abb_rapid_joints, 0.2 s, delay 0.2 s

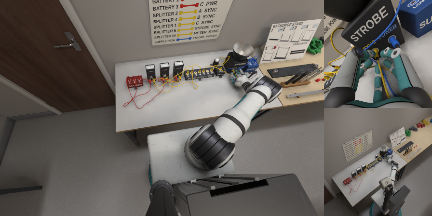R joints 58 86 58 107 56 37, 630 -537 802, 95 -2 -31, -31 1 -95, 30, tips 0 -23 146, 21 -7 147, 14 19 147, -13 18 146, -21 -7 146. Torso joints 734. Base. Camera 4 173 1659, 44 -7 -90, -17 -99 0
MoveAbsJ [58.1,86.2,57.6,106.7,55.9,36.5], vmax, fine, tool0;
g_MoveTo 29.9;
Set_thumb [0.0,-23.1,146.4];
Set_index [21.5,-7.0,146.7];
Set_middle [13.8,18.6,146.8];
Set_ring [-13.3,18.3,146.4];
Set_little [-21.3,-6.9,146.4];
Set_torso [733.5];
Set_base [0.0,0.0,0.0];

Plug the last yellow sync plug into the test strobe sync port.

MoveAbsJ [59.4,85.0,60.4,106.4,57.2,35.0], vmax, fine, tool0;
g_MoveTo 43.1;
Set_thumb [0.0,-28.1,146.3];
Set_index [26.5,-9.0,146.7];
Set_middle [19.2,26.4,146.7];
Set_ring [-16.3,22.3,146.4];
Set_little [-26.3,-8.9,146.4];
Set_base [-0.1,0.0,0.0];
